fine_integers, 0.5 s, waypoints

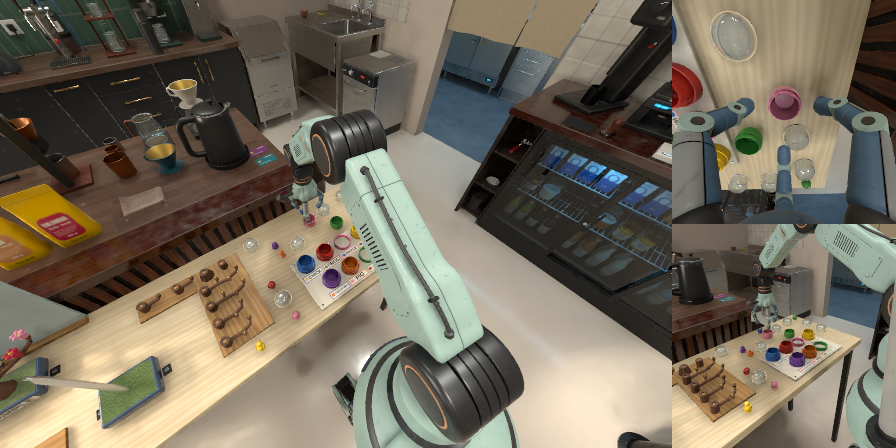R 599 -66 84, -1 -1 -100, 87 -48 0, 76, tips 0 -46 147, 40 23 146, -39 23 146. Base. Camera 36 169 754, 52 -34 -78, -54 -84 0
59887,-6647,8371,27001,15918,-158,7555,0,-4611,14691,3986,2260,14607,-3930,2271,14613,0,0,0

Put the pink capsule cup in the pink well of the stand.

59888,-6757,6879,26991,15877,-70,6648,0,-4111,14691,3586,2060,14707,-3530,2070,14713,4,-5,0
